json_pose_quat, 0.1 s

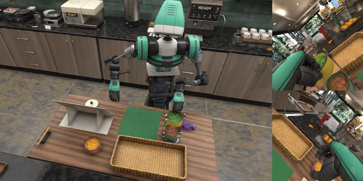R 400 -403 1133, 17 0 -99, 99 -1 17, 36, tips 15 21 125, 21 72 125, 4 73 125, -13 73 121, -27 75 110. L 476 3 1064, 40 -11 -91, -87 28 -42, 0, tips 16 -41 123, 21 -54 125, 5 -53 125, -12 -58 121, -27 -51 109. Base. Camera 1386 -337 2103, -74 5 -67, 6 100 1
{"right": {"position": [0.400, -0.403, 1.133], "rotation": [0.058, 0.709, 0.700, 0.061], "gripper": 0.036, "thumb": [0.015, 0.021, 0.125], "index": [0.021, 0.072, 0.125], "middle": [0.004, 0.073, 0.125], "ring": [-0.013, 0.073, 0.121], "little": [-0.027, 0.075, 0.110]}, "left": {"position": [0.476, 0.003, 1.064], "rotation": [0.133, -0.578, 0.788, -0.167], "gripper": 0.000, "thumb": [0.016, -0.041, 0.123], "index": [0.021, -0.054, 0.125], "middle": [0.005, -0.053, 0.125], "ring": [-0.012, -0.058, 0.121], "little": [-0.027, -0.051, 0.109]}, "base": [0.000, 0.000, 0.000]}

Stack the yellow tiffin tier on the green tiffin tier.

{"right": {"position": [0.400, -0.402, 1.133], "thumb": [0.015, 0.021, 0.124]}, "left": {"position": [0.475, 0.004, 1.017], "rotation": [0.135, -0.577, 0.787, -0.169], "thumb": [0.014, -0.073, 0.106], "index": [0.019, -0.029, 0.112], "middle": [0.004, -0.044, 0.120], "ring": [-0.012, -0.053, 0.119], "little": [-0.027, -0.052, 0.109]}}
